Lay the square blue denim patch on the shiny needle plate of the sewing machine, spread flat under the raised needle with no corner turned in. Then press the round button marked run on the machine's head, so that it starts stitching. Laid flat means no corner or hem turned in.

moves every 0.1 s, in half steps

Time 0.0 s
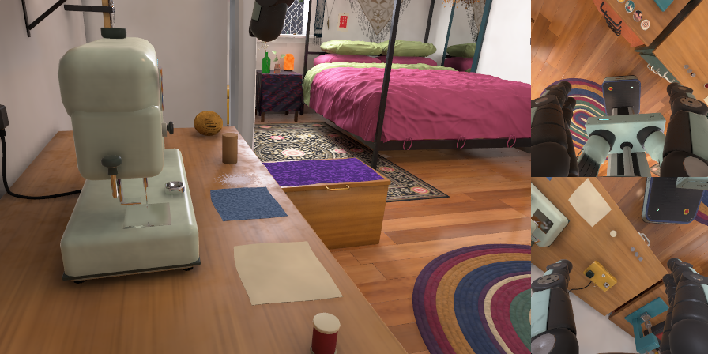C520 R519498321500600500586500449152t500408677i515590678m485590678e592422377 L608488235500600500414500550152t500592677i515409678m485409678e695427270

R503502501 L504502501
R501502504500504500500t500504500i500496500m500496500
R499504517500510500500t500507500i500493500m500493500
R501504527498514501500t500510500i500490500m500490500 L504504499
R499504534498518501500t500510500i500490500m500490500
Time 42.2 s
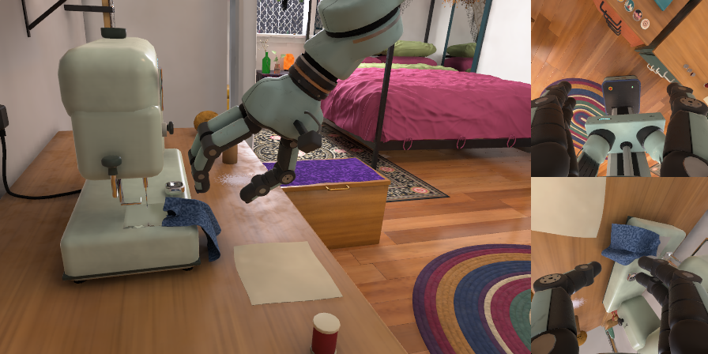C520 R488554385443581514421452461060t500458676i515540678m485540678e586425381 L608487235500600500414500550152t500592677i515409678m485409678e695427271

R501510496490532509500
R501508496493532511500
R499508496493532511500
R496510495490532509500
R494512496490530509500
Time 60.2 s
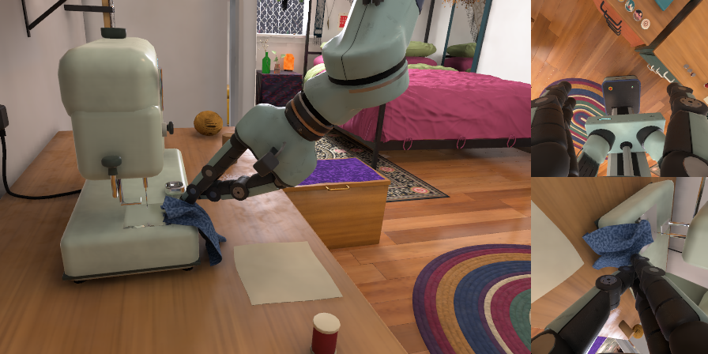C520 R483561384437573525429432519000t500525674i515528691m485530692e571440406 L609488235500600500413500550152t500592677i515409678m485409678e695427271

R495508518t500519486m500488499
R496508520501508496500t500519487i500469492 L502502499
R497508522i500467491 L502502499
Rt500518488i500465490m500488499
Ri500463490m500488499
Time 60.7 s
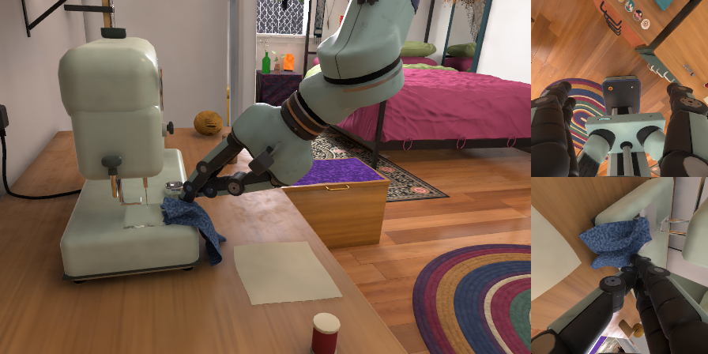C520 R482561385437573526429432520000t500526674i515527691m485531692e571441406 L608487235500600500414500550152t500592677i515409678m485409678e695427271

Rt500516489i500461489m500488499
Ri500459488
R501506516501508496500i500457487
R501504516501512496500i500456487
R501504516501514496500i500454486
R499506517i500453485
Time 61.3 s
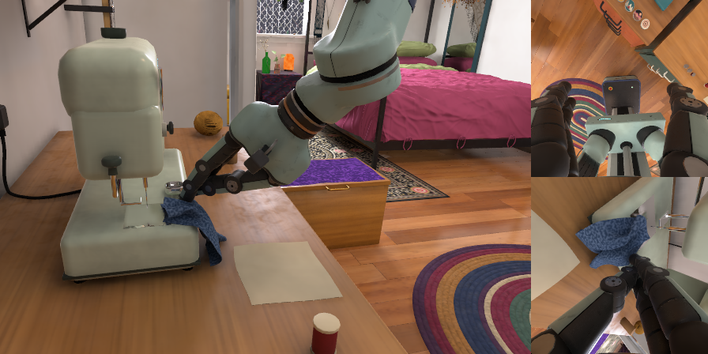C520 R482560386439573529430432523000t500525674i515526691m485531692e570441406 L608487235500600500414500550152t500592677i515409678m485409678e695427271

R500506519499510498500t500516489i500453485
R500508519499510498500i500452485 L501504502
R499506517501510496500t500517489i500451484
R498508520501510496500i500450483
Rm500488499e471536526
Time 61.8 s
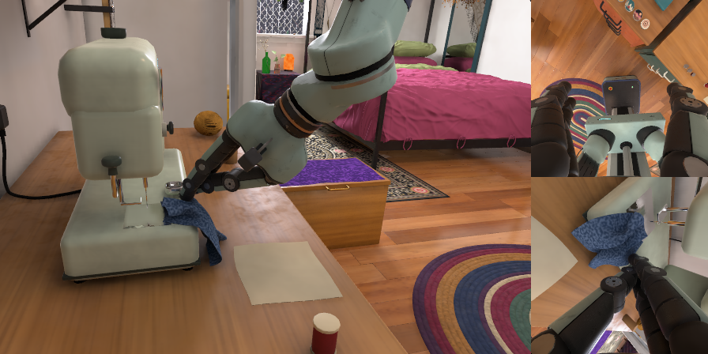C520 R481560387440573532431432526000t500525675i515524691m485531692e569441406 L608488235500600500414500550152t500592677i515409678m485409678e695427271

Rt500517489i500450483
hold
Ri500449482 L502502499
R501508515
R501506515501508496500
R502504514501512496500
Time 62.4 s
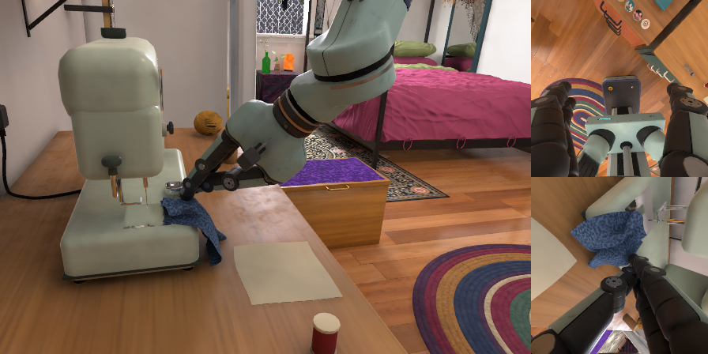C520 R481560388440573533432432527000t500525675i515524691m485531692e569441404 L608487235500600500414500550152t500592677i515409678m485409678e695427271

R502504512499514496500i500448481
R502504512499512498500
R502504514501510497500
R502504514501510497500
R502504512i500448480 L502504499
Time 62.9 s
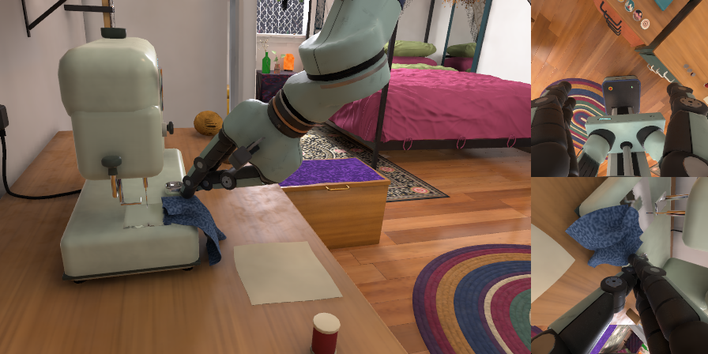C520 R481560389443573537434432532000t500525675i515524691m485531692e568442404 L608487235500600500414500550152t500592677i515409678m485409678e695427271

R503504509499506498500i500447480
hold
hold
R506492504
R508482499i500447480
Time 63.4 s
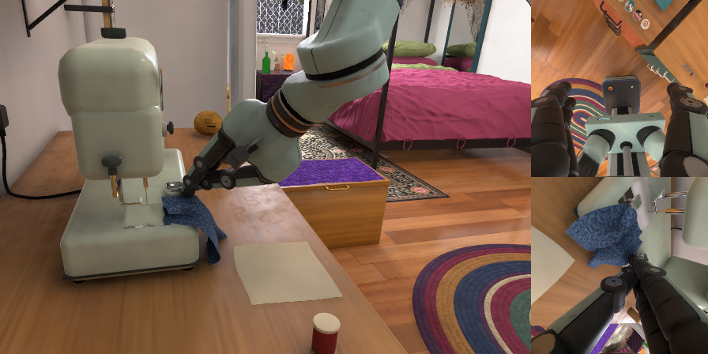C520 R481560389444574538434433533000t500524675i515523691m485530692e568441404 L608488235500600500414500550152t500592677i515409678m485409678e695427271

R509476495499496498500t500517489
R510474491498490501500i500478495
R510472486497486503500i500490498
R511470475495482504500i500492499
R512470467495478504500t500516488i500491499e513504527
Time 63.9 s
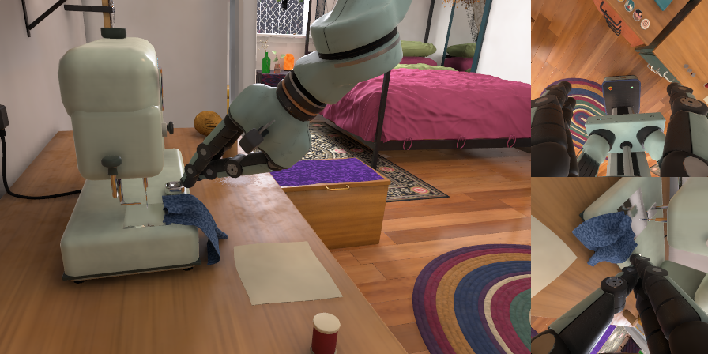C520 R483555386440574531431433528000t500526674i515528691m485531692e576434399 L608487235500600500413500550152t500592677i515409678m485409678e695427271

R514474460495476504500t500515488i500490499m500489499e507516546
R513484456492476502500i500489499e498526558
R512490454492476502500t500516486i500490499e491530556
R512496452492474502500t500517485i500492499m500489499e485532551
R511502456493474504500i500491499e479536551
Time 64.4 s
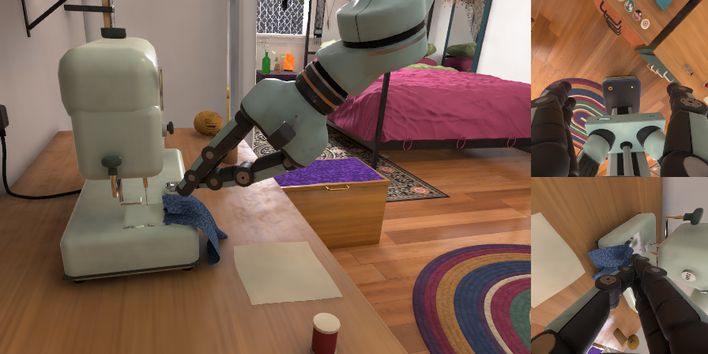C520 R485553373434574513427433515000t500524674i515529692m485530692e580434403 L608487235500600500414500550152t500592677i515409678m485409678e695427271

R508508466493476504500t500523479e473542553
R505516475494480502500t500523479i500493500e471546554
R502518487496482501500t500519481e471548554
R503516495496486501500t500521480
R504516499498492501500t500522479m500491499
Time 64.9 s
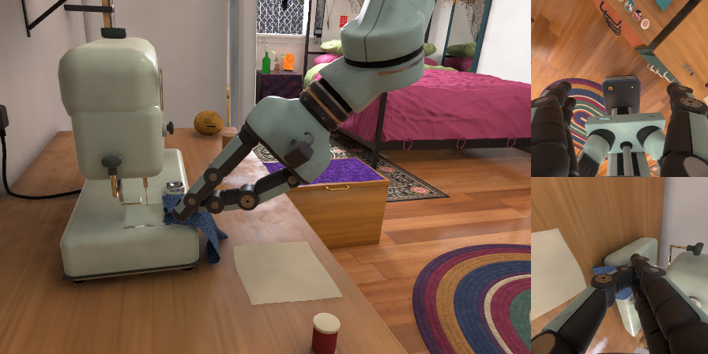C520 R485557366432573498427432505000t500523673i515528692m485529692e577440411 L608487235500600500414500550152t500592677i515409678m485409678e695427271

R504518501t500519481i500492499
R504516499i500489499
R504512499t500518481i500493499
Rt500521482i500492499m500492499
Rt500523482i500488498m500489499
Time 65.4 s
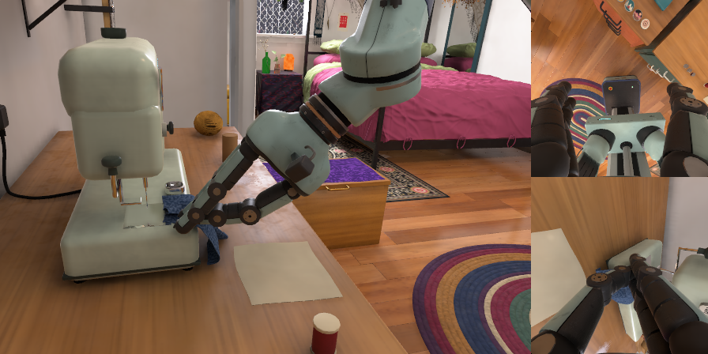C520 R485561366431573497427432504000t500520673i515527692m485528692e574444415 L608487235500600500414500550152t500592677i515409678m485409678e695427271

R505502496t500523484m500486498
R505502490t500524484i500487498m500483497
R506502485t500523484m500481497e477524514
R507502483t500523484m500482498e477524512
R507502483t500526481i500485498m500476496e475526514
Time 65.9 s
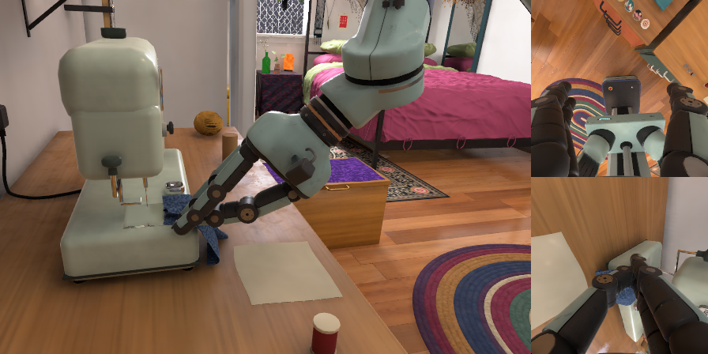C520 R485561365431573498427431504000t500523674i515528692m485528692e573444414 L608488236500600500414500550152t500592677i515409678m485409678e695427271

R506502485t500522485i500484498m500476496e476526516
R506502485t500521485m500471494e478526516
R505500484m500468493e478526518
R506500487t500521486m500466491e479526520
Rt500521487m500466491e482526523
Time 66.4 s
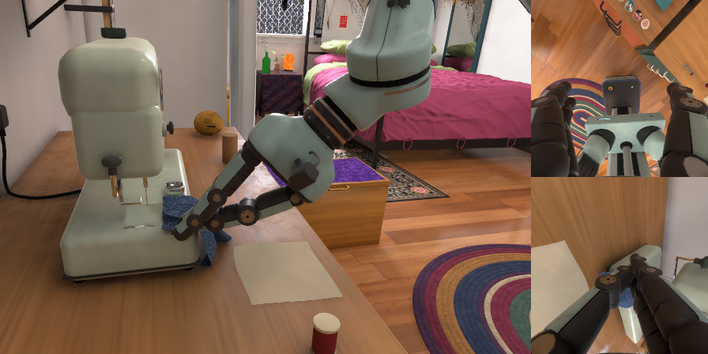C520 R485561361431573497427431504000t500522675i515528692m485527692e571444412 L608487235500600500413500550152t500592677i515409678m485409678e695427271

hold
R504502501497500499500t500519487m500466490
Rt500517489i500482497m500463488
R504500501m500461488
Rm500460487
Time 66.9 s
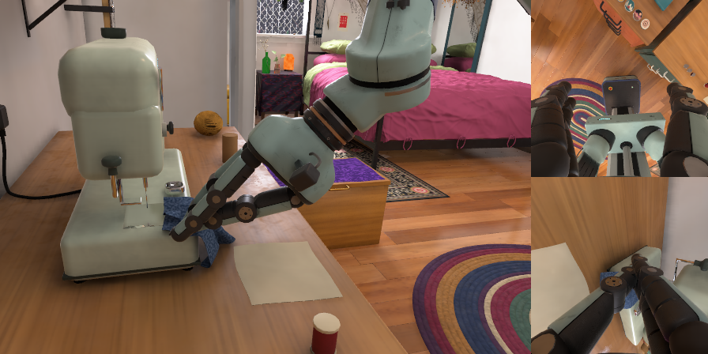C520 R485561361431573496427431504000t500525675i515530692m485524690e571444413 L608487235500600500414500550152t500592677i515409678m485409678e695427271

Rm500458486
R504496501m500457486
R506484500m500455485
R507474502m500454484
R506474504496500499500m500479496
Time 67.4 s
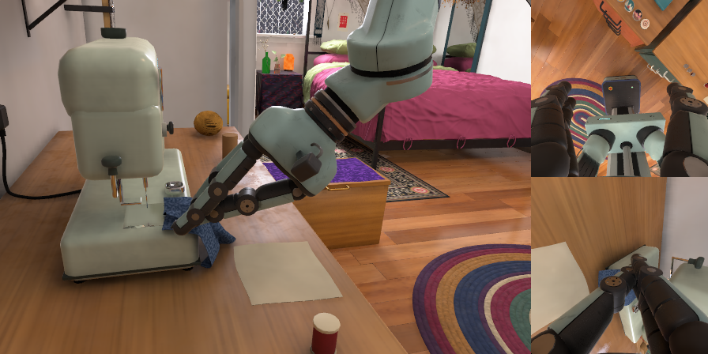C520 R486558361432573496427432504000t500524675i515530692m485522690e574442411 L608487235500600500414500550152t500592677i515409678m485409678e695427271

R501478510494500500500m500486498
R495480523492498501500m500488498
R490482533490498501500m500486498e515522546
R488486546490498501500i500483497m500486498
R486490553490496501500t500516489i500483497m500487498
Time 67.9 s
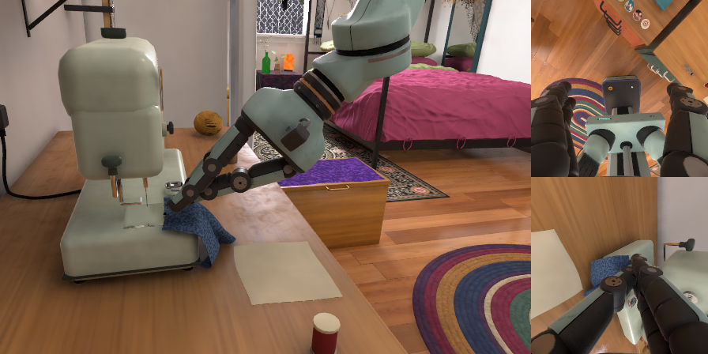C520 R483555369432573489427433508000t500524675i515530692m485527691e582441417 L608488235500600500414500550152t500592677i515409678m485409678e695427271

R485496556487496500500t500516490i500483496m500488499
R486502553487498500500i500484497
R488508542490498501500t500515489m500486498
R493510530492498501500i500491499m500488499
R497512518492498501500t500513489e473532521
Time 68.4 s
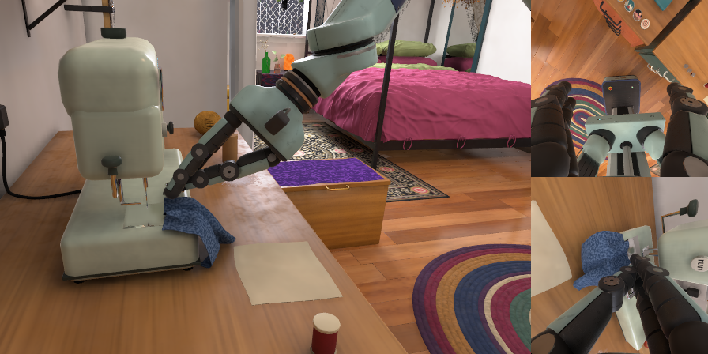C520 R478556380433571481426434512000t500526674i515528691m485530692e588448429 L608487235500600500414500550152t500592677i515409678m485409678e695427271

R501514508494498500500t500515487i500492500m500490499e468532519
R503516501t500515486m500488499
R504518501i500492499m500488499
R506514498t500517484i500489499
R506510498t500519483i500488499m500488499
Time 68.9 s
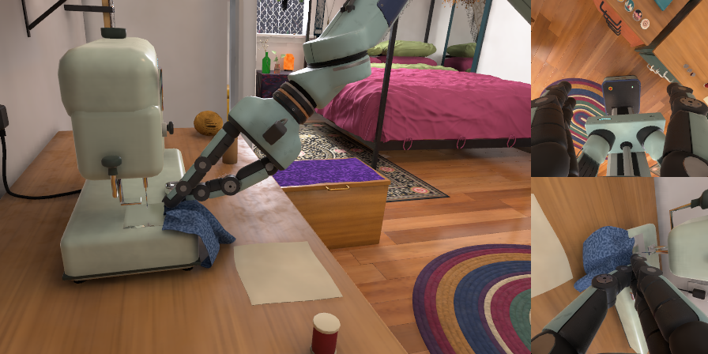C520 R478560381433571479426434513000t500523674i515528692m485528692e587453433 L608487235500600500414500550152t500592677i515409678m485409678e695426271

Rt500522481i500487499m500486498
R504504501t500523482i500487498m500483498
R500504506t500525481m500480497
R500504513t500522485i500486498m500478497
R501504516t500523484m500477496
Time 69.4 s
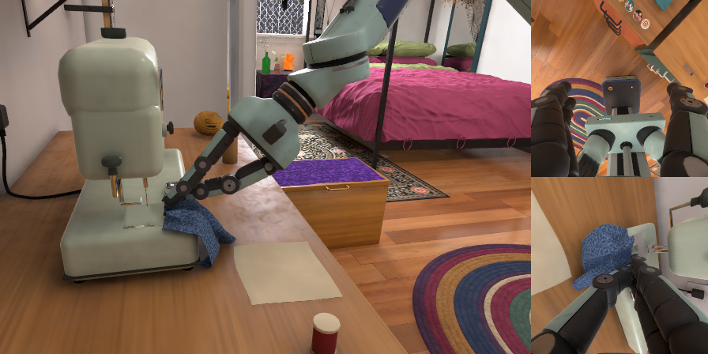C520 R478560382432570479427433512000t500522675i515528692m485527692e587453434 L608488235500600500413500550152t500592677i515409678m485409678e695426271

R500504519t500525482m500474495
R499504517m500472494
R501504515t500525482i500485498m500471493
Rt500524483m500469492
Rt500525482m500467490
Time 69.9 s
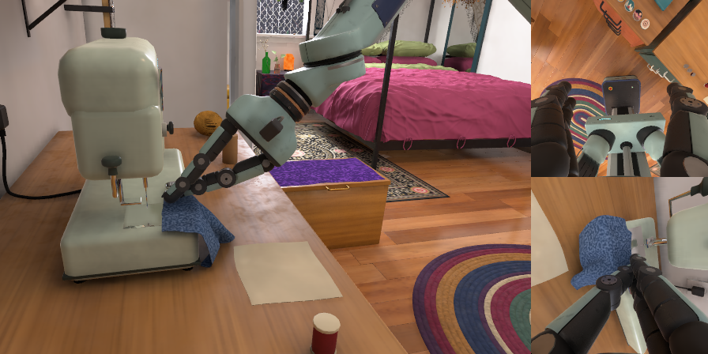C520 R477560385432570479427433512000t500523675i515528692m485526692e588453434 L608488235500600500414500550152t500592677i515409678m485409678e695426271

Rt500524484
Rt500524483m500471491
Rt500522484i500483497
R506504500t500521485m500469491
Rt500519487m500467490
R504504499m500465490
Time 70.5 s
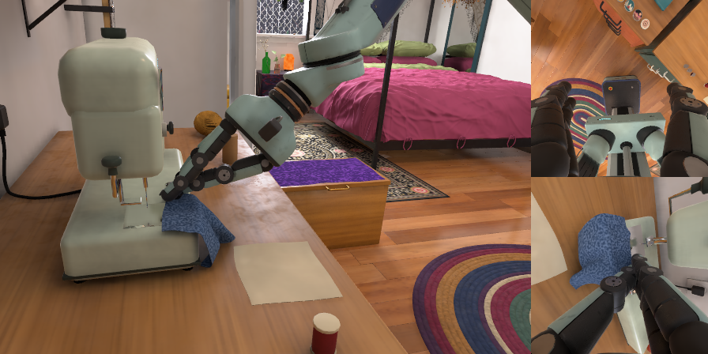C520 R476560385432570479427433512000t500525674i515530692m485524690e588453434 L608487235500600500414500550152t500592677i515409678m485409678e695426271

R501504496t500521485m500465490
R498502492m500463489
R495502491t500519487m500463489
R499494492m500461488
R508484493t500520486
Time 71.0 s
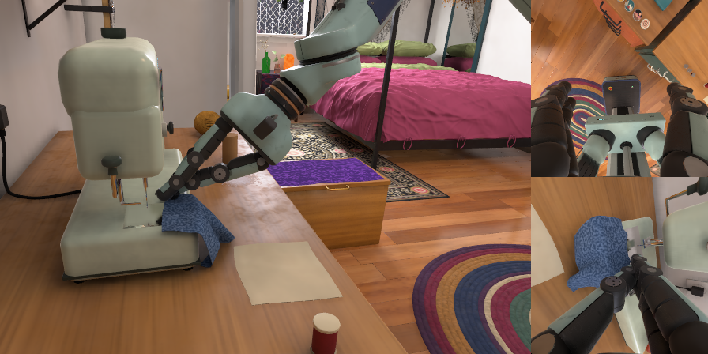C520 R475559384433571479426434513000t500524675i515529692m485522690e586452433 L608488235500600500414500550152t500592677i515409678m485409678e695426271

R513482494502498499500t500522485m500460488
R515484493508496499500t500520486m500484497
R521490487513494502500t500522485m500492499
R529494480518494503500t500520486i500483497m500493500e472490473
R535500478520492502500i500483496m500492500
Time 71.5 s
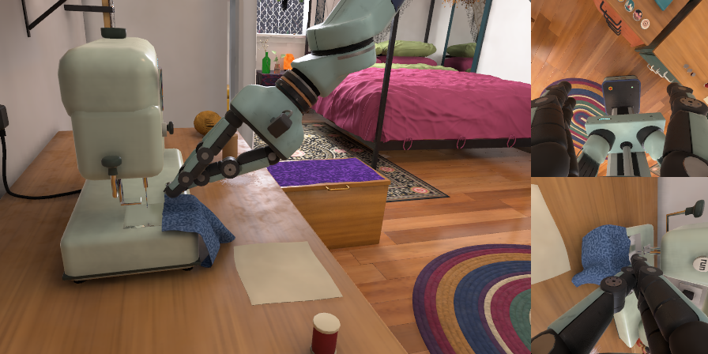C520 R479556381433572484427432502000t500525675i515529692m485527691e588445426 L608487236500600500414500550152t500592677i515409678m485409678e695427271

R536504475520492502500t500520486m500492499
R530510482517494501500t500520485i500485496m500487498
R522510489515494501500t500518486i500487497m500484498
R511512494i500486498
R508514498504498501500t500518484i500485498
